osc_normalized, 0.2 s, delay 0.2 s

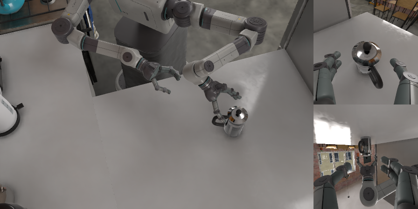R 424 381 142, 0 97 -24, -100 0 0, 70, tips 0 -44 146, 12 43 147, -12 43 147. L 420 663 159, 0 79 -61, 100 0 0, 117, tips 0 67 145, 12 -66 147, -12 -67 147. Camera 1205 804 1490, -42 -28 -87, -51 86 -3

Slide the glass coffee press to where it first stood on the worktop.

[0.000, 0.000, 0.000, 0.000, 0.000, 0.000, -0.11, 0.000, 0.000, 0.000, 0.000, 0.000, 0.000, 0.000, 0.000, 0.000, 0.001, -0.037, 0.075, 0.000, 0.000, 0.000, -0.86, 0.000, 0.000, 0.000, 0.000, 0.000, 0.000, 0.000, 0.000, 0.000]
